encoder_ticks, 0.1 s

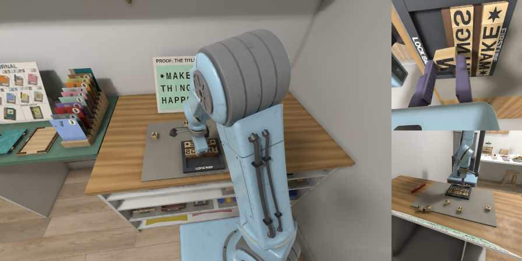R joints -40 21 -27 125 4 43 74, 435 119 87, 1 0 -100, 99 12 1, 29. Torso joints 432. Camera 19 175 620, 68 -8 -72, -12 -99 0
1594,2282,1743,3465,2088,2540,2896,29,432

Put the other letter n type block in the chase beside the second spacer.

1530,2290,1733,3472,2106,2534,3007,0,432
